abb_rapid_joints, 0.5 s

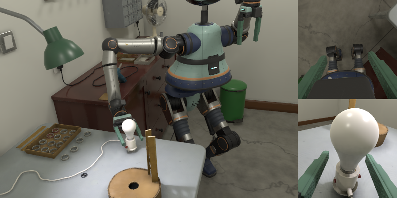R joints 39 106 -102 99 -94 -48 4, 352 -588 65, 96 -7 -26, -6 -100 3, 71. L joints 146 -14 -127 45 -19 103 -133, 408 -51 410, 0 0 -100, 0 -100 0, 80. Torso joints 222. Camera 1234 -905 719, -81 37 -45, 44 89 -6
T_ROB_R: MoveAbsJ [39.3,106.3,-102.5,99.5,-93.9,-47.8,4.4], vmax, fine, tool0;
T_ROB_R: g_MoveTo 70.8;
T_ROB_L: MoveAbsJ [146.2,-14.0,-127.3,44.7,-19.1,102.8,-132.8], vmax, fine, tool0;
T_ROB_L: g_MoveTo 80.0;
Set_torso [222.0];

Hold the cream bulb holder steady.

T_ROB_R: MoveAbsJ [38.8,103.5,-104.0,97.2,-92.9,-49.8,3.7], vmax, fine, tool0;
T_ROB_R: g_MoveTo 57.6;
